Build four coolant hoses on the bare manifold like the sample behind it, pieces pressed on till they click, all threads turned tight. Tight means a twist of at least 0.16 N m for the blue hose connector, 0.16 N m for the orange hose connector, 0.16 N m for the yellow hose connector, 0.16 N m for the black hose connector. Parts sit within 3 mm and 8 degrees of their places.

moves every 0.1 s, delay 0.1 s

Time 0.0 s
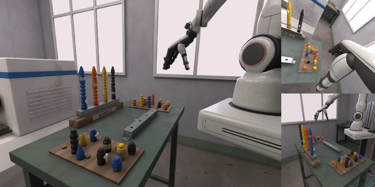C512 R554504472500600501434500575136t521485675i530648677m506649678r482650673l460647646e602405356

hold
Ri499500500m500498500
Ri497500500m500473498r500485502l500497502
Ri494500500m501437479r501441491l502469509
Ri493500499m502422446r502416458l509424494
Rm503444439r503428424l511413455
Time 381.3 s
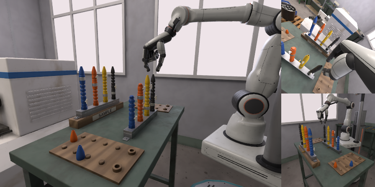C512 R515506443499600500405499531016t521541676i521593678m510563593r486559583l469558575e644458401

R501522548r500500503l500500504
R501527547t500498500m500500503r500500503l500500502
R501529544m500500503l501500502
R501531542m500500503r500500503l501500502
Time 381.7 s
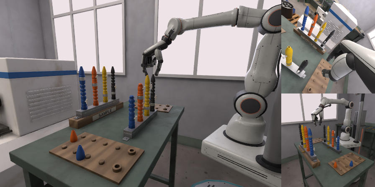C512 R515515464500600499405500531022t521536676i521598678m509562602r486557590l469557581e635457403

R502533542m500500503r500500503l501500502
R502534540
R501534538l500499501
R501535538l500499501
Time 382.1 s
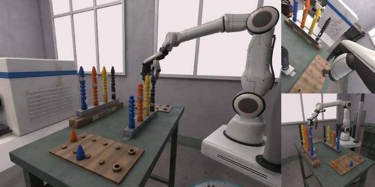C512 R515529482500600499405500531022t521536676i521598678m509561605r486557594l470556583e626456408

R501536537
R501536535
R501533527
R501526517
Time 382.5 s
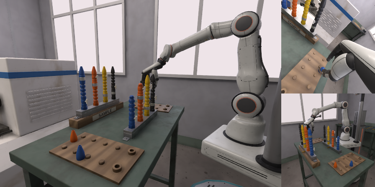C512 R514544497500600499405501531022t521536676i521598678m509561605r486557594l469556584e617457418

R501515508
hold
hold
hold
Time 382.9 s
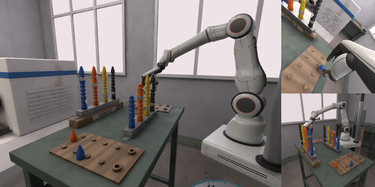C512 R514550501500600500405500531022t521536676i521598678m509561605r486557594l469556584e614458422

hold
hold
R501511499
R501523499
R501528499
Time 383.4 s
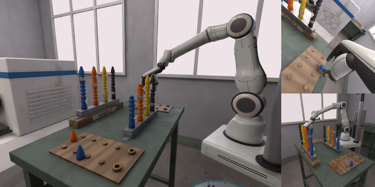C512 R514551501500600500405500532022t521536676i521598678m509561605r486557594l469556584e614458422

R501524499t500502500i500497500
R501517499t500504500i500495500
R501512499i500495500
R501505500t500504500i500494500
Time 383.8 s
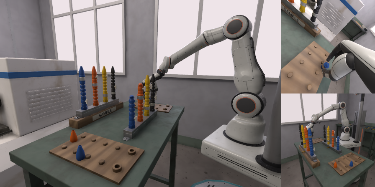C512 R514562500500600500405500531020t521538676i522596678m509561605r486557594l469556584e612459424

Rt500503500i500494500
Rt500503500i500494500
Rt500503500i500494500
Rt500499500i500498499
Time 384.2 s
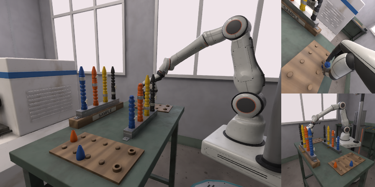C512 R514564501500600500405500532012t521542676i522589678m509561605r486557594l469556584e612459425

Rt500504499i501494498m500500499r500500499
Rt501510497i502489496m500500496r500500496l501501496
Rt501516496i502486496
Ri502487496m500500495r500500496
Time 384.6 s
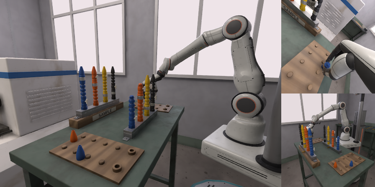C512 R514564501500600500405500532011t521542676i522586678m509562604r486557593l469556583e612459425

Rm500500495r500500496l501501497
R501497499r500500496l501501497
R500486498m500500496r500501496l501501497
R498473496m500500496r500501496l500501497
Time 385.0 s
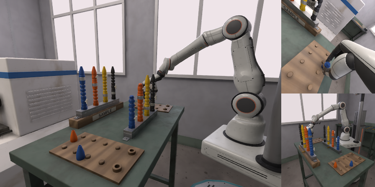C512 R514564501500600500405500532010t522543676i522586678m509562598r486557588l470557579e612459424

R491464487500501500500
R483461477m500500496r500501496l500501497
R480465468500502499500m500500496r500501496l500501497
R479468463
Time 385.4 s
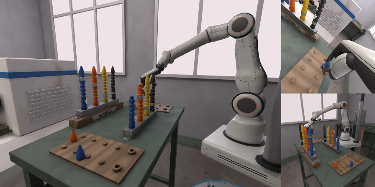C512 R511552496500600500405500532010t521543676i522586678m509562594r486558584l470558576e615458420

R479471460500501500500m500501497r499502498
R479473458500501500500
R481476457500501500500
R482476455499501500500
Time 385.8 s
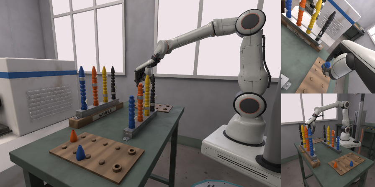C512 R501537478501600501406500535010t521543676i522586678m509563589r486560580l469559573e618457414

R484477455499501501500
R485478454499501501500
R486479453500501500500
R487481452499501500500
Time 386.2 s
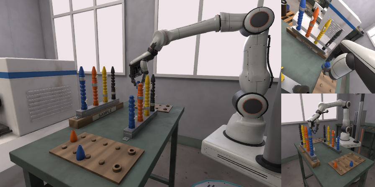C512 R495529460500600501407500537011t521543676i522586678m509563589r486560580l469559573e622456410

R489482451499501500500
R490483451499501500500
R491483451499501500500
R493485449499501500500
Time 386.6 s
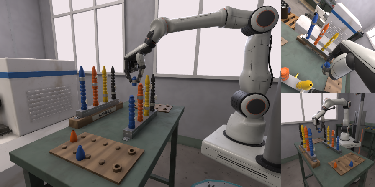C512 R489520437500600501408500539011t521543676i522586678m509563589r486560580l469559573e623456409

R495487449499501500500
R496490449499501500500
R498492448499501500500
R500495448499501500500
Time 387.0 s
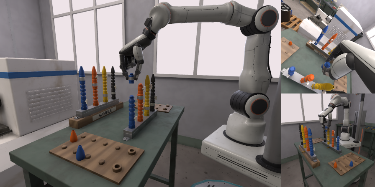C512 R487515417500600501409500541011t521543676i522586678m509563589r486560580l469559573e622456408

R502501449499501500500
R504508452499501499500
R505515464499501499500
R505519478
